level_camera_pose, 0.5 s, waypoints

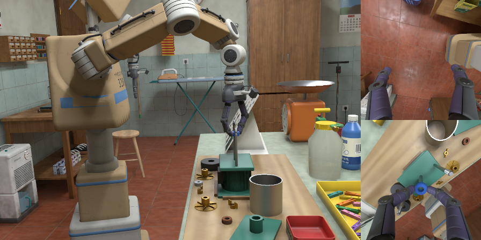R 160 260 1115, 0 100 0, -78 0 -63, 22, tips 0 -20 145, 0 19 146. L -270 239 2062, 0 100 0, 15 0 -99, 126, tips 0 75 146, 0 -74 147. Base. Camera 470, -1 19 98, 100 5 0
R540565529500600500422500437022t500500500i500500500 L432560765500600500515500401126t500500500i500500500 B500500500

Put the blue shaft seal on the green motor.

R540577529500600500422500437007t500508497i500489496
